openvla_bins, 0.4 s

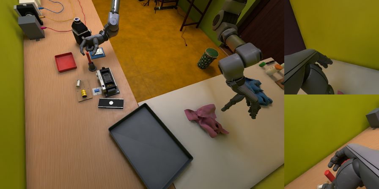R -317 -242 741, -15 97 -18, -99 -16 -5, 39, tips 15 20 124, 23 74 126, 5 74 125, -11 40 64, -27 38 56. L 433 79 569, -6 85 52, -96 -19 21, 96, tips 15 12 123, 26 -105 124, 5 -106 125, -16 -106 122, -40 -102 103. Base. Camera 694, 11 -48 -87

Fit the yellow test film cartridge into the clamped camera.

129 125 125 128 128 128 112 128 128 128 128 128 128 128 128 128 128 128 129 128 128 128 128 128 128 128 128 128 255 128 128 128 128 128 128 128 128 128 128 128 128 128 128 128 128 128 128
